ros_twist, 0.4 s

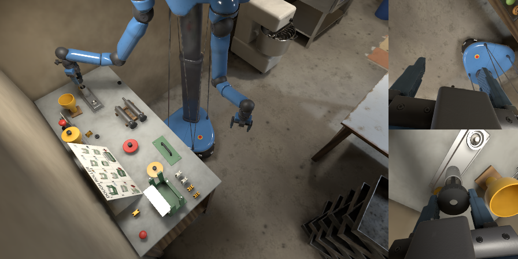R 288 -694 214, 0 0 -100, 98 19 0, 52. L 351 442 174, 0 0 -100, 0 -100 0, 94. Base. Camera 1135 342 1380, -50 -12 -86, -26 97 1

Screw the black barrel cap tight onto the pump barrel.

right_twist: {linear: {x: 0.001, y: -0.001, z: -0.026}, angular: {x: 0.00, y: 0.00, z: 0.00}}
right_gripper: {position: 0.043}
left_twist: {linear: {x: 0.000, y: 0.000, z: 0.000}, angular: {x: 0.00, y: 0.00, z: 0.00}}
left_gripper: {position: 0.094}
cmd_vel: {linear: {x: 0.000, y: 0.000}, angular: {z: 0.000}}
